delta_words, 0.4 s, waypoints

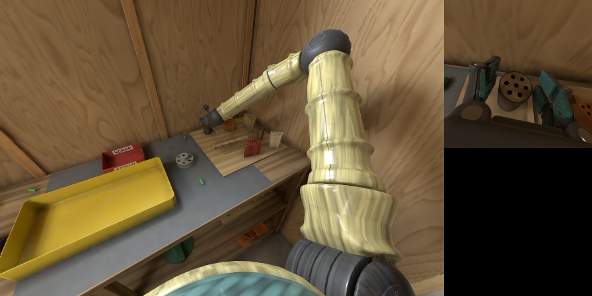R -97 505 896, -32 54 78, 93 0 37, 69. Base. Head -31 39. Camera 602, 0 63 78, 100 0 0

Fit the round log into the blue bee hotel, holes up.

R right 0 tipleft 1 close 19 B500500499
